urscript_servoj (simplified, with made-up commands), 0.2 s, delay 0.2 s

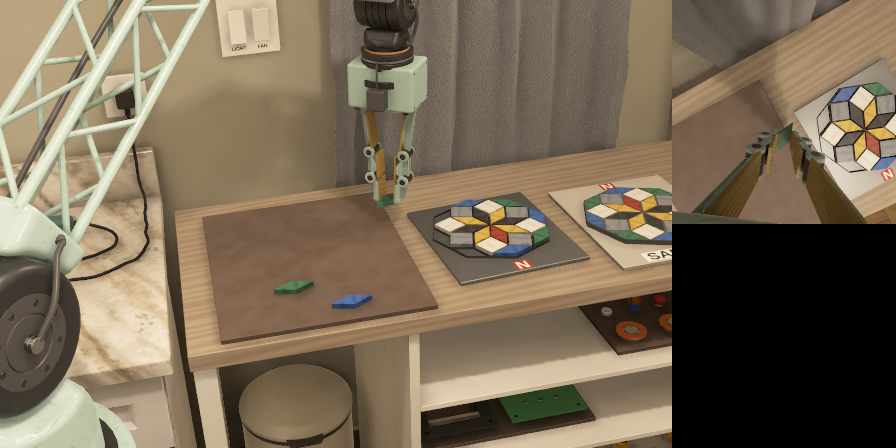R joints -28 51 85 1 44 -4, 812 427 81, -1 1 -100, 53 -85 -1, 25. Torso joints 151. Camera -43 -733 792, 47 74 -48, 83 -56 -6
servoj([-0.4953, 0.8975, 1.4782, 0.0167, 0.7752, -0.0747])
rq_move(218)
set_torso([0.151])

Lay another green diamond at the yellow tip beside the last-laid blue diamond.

servoj([-0.4180, 0.9681, 1.3641, -0.0039, 0.8046, -0.4046])
rq_move(225)
